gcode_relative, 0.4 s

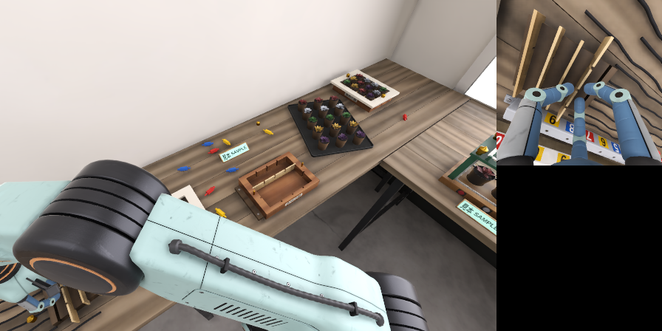R 378 493 48, -1 0 -100, -16 99 0, 19, tips 0 -18 146, 15 9 146, -14 9 146. Base. Camera 39 170 657, 53 -33 -78, -52 -85 0

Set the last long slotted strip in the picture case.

G91 G1 X0.4 Y0.7 Z-11.6 A0.0 B0.0 C0.0 S19.2
